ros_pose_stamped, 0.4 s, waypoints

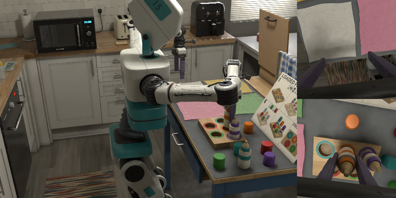R 434 -154 965, 0 0 -100, 1 -100 0, 49. L 310 349 1020, 0 0 -100, 0 -100 0, 128. Base. Camera -201 -1597 1776, 15 90 -42, 98 -17 -3
right_pose: {position: {x: 0.4345, y: -0.1536, z: 0.9648}, orientation: {x: -1.000, y: -0.003, z: 0.000, w: 0.001}}
right_gripper: {position: 0.0490}
left_pose: {position: {x: 0.3100, y: 0.3491, z: 1.0198}, orientation: {x: 1.000, y: 0.000, z: 0.000, w: 0.000}}
left_gripper: {position: 0.1280}
base: {forward: 0.0000, left: 0.0000, turn_left: 0.000}

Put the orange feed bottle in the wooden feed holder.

right_pose: {position: {x: 0.4309, y: -0.1539, z: 0.9605}, orientation: {x: -1.000, y: -0.004, z: 0.000, w: 0.001}}
right_gripper: {position: 0.0432}
left_pose: {position: {x: 0.3098, y: 0.3491, z: 1.0199}, orientation: {x: 1.000, y: 0.000, z: 0.000, w: 0.000}}
base: {forward: -0.0001, left: 0.0000, turn_left: 0.000}
